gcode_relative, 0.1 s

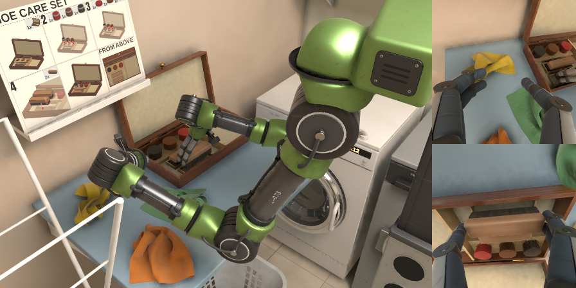R 629 -13 954, 22 -1 -97, 2 100 0, 126, tips 0 -74 146, 12 72 147, -12 71 147. L 640 278 1053, 69 -28 -67, -35 -94 3, 59, tips 0 39 146, 12 -38 146, -12 -37 146. Base. Camera -179 808 1815, 53 -61 -59, -75 -66 -1

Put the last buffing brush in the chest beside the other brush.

T1 G91 G1 X0.0 Y-0.1 Z-0.7 A0.0 B0.0 C0.0 S113.4
T2 G91 G1 X0.0 Y0.0 Z0.0 A0.0 B0.0 C0.0 S59.1
